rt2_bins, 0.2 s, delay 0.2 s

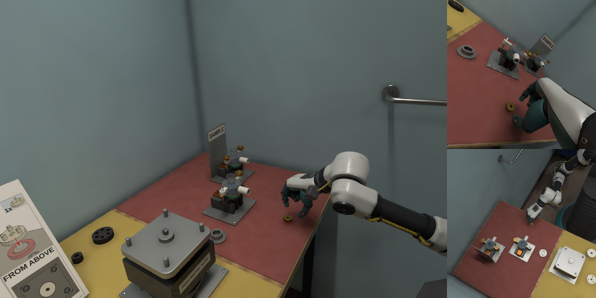R 443 -362 50, 19 -8 -98, 92 -33 20, 21, tips 15 21 124, 15 71 125, 6 44 74, -10 40 66, -22 39 60. Base. Camera 232 261 526, 53 -75 -40, -83 -55 -7

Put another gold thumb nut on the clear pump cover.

0 132 129 116 133 138 128 200 128 128 128 128 128 128 128 128 128 128 128 128 128 128 128 128 128 128
